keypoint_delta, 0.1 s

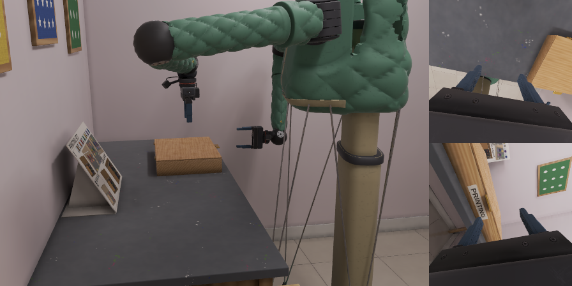R 118 525 2182, -99 -2 -15, 2 -100 -1, 80. L -107 322 1696, 0 100 0, -16 0 99, 79. Base. Camera 635, 0 24 97, 100 1 0

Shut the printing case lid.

done
